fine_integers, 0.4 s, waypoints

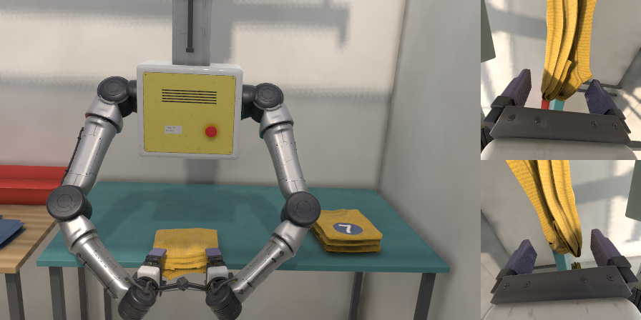R -214 -81 0, 98 20 1, -1 0 100, 94. L -216 71 -3, 98 -19 0, 0 0 -100, 94. Base. Camera -1335 -83 668, 96 -6 -29, -4 -100 5
-21405,-8087,-13,11000,13470,13564,9400,-21641,7107,-318,-11112,13445,-13459,9362,0,0,0

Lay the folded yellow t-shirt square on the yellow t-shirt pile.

-20853,-7966,79,11010,13438,13545,9400,-21019,7024,-296,-11104,13387,-13450,9362,-8,-23,0
